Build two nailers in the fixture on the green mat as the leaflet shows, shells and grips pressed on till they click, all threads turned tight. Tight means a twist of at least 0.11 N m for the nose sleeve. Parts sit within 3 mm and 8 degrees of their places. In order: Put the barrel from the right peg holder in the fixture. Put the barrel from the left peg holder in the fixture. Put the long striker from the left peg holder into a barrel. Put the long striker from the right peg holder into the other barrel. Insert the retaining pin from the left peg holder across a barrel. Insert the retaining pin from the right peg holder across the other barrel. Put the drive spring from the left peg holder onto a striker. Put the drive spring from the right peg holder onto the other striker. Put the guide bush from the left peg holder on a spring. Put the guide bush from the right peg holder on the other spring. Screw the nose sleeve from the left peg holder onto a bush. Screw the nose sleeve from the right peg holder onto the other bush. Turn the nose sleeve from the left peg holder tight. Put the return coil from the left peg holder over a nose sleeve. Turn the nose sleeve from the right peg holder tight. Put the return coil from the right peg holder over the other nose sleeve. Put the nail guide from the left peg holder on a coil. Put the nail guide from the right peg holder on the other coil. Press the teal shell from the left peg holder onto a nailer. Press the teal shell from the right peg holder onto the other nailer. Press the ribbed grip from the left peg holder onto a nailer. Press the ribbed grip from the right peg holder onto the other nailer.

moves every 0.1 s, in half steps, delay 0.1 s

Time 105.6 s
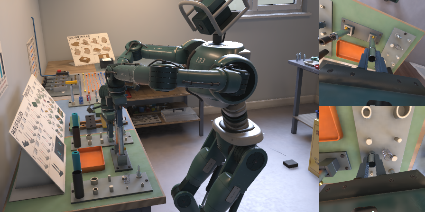C519 R436672637500600501462499592018e466581696 L455635580500600500535500406018e501572521

L499500501500600500500
L499500501500562500500
L499498501501522501500
hold
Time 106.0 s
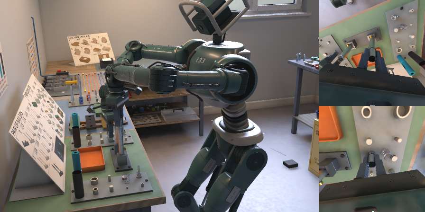C519 R436672637500600501462499592018e466581696 L455635580500600500468500405018e500574521

hold
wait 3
L500498503
hold
hold
